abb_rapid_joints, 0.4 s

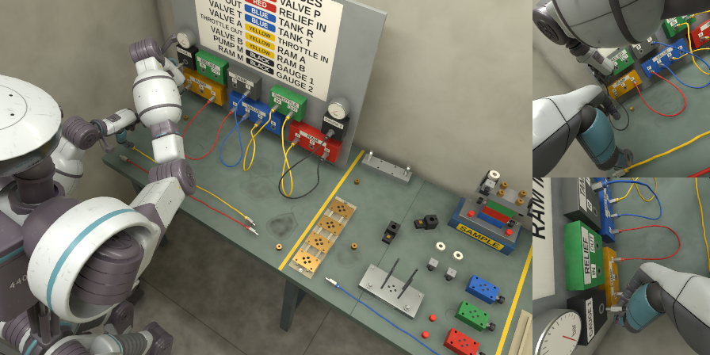R joints 69 -21 -41 68 1 -92 173, 823 338 1018, 69 55 -46, -9 -57 -82, 1, tips 21 42 153, 24 72 155, 9 55 79. L joints 7 16 9 140 12 -71 9, 539 299 925, 35 2 -94, -94 -5 -35, 45, tips 20 -13 151, 21 -103 153, 9 -54 93. Torso joints 500. Base. Camera -68 -651 2067, 50 32 -80, 56 -83 2
T_ROB_R: MoveAbsJ [69.1,-21.1,-40.9,68.3,1.2,-92.3,172.9], vmax, fine, tool0;
T_ROB_R: g_MoveTo 1.2;
T_ROB_R: Set_thumb [20.6,41.9,152.9];
T_ROB_R: Set_index [24.1,71.7,154.8];
T_ROB_R: Set_middle [8.9,55.4,78.7];
T_ROB_L: MoveAbsJ [7.1,15.9,9.4,140.1,12.3,-70.6,9.3], vmax, fine, tool0;
T_ROB_L: g_MoveTo 44.8;
T_ROB_L: Set_thumb [19.6,-13.2,151.4];
T_ROB_L: Set_index [21.1,-102.6,152.6];
T_ROB_L: Set_middle [8.6,-54.3,92.8];
Set_torso [500.3];
Set_base [0.0,0.0,0.0];

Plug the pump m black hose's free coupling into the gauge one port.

T_ROB_R: MoveAbsJ [69.3,-21.1,-40.7,67.8,1.3,-91.8,172.6], vmax, fine, tool0;
T_ROB_R: g_MoveTo 0.0;
T_ROB_R: Set_thumb [23.6,64.8,145.0];
T_ROB_R: Set_index [27.8,49.3,146.1];
T_ROB_R: Set_middle [8.9,55.4,78.6];
T_ROB_L: Set_thumb [19.4,-13.3,151.5];
T_ROB_L: Set_index [21.0,-102.5,152.6];
T_ROB_L: Set_middle [8.6,-54.3,92.9];
Set_base [0.1,0.0,0.0];
